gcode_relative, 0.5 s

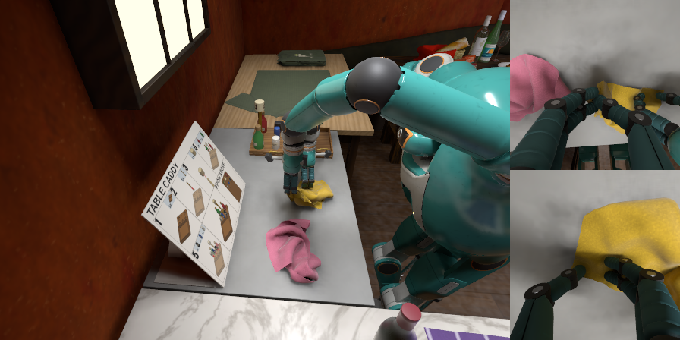R 425 -118 18, -1 3 -100, -18 98 3, 25, tips 0 -22 145, 12 21 146, -12 20 146. L 473 8 90, -1 0 -100, -14 -99 0, 0, tips 0 6 144, 12 -3 147, -12 -1 145. Base. Camera 484 719 711, 11 -78 -61, -99 -11 -4

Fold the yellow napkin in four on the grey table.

T1 G91 G1 X-0.9 Y5.8 Z0.6 A0.0 B0.0 C0.0 S10.0
T1 M100 (thumb) 0.0 5.2 0.6
T1 M100 (index) 0.0 -5.1 0.7
T1 M100 (middle) 0.0 -3.7 -0.4
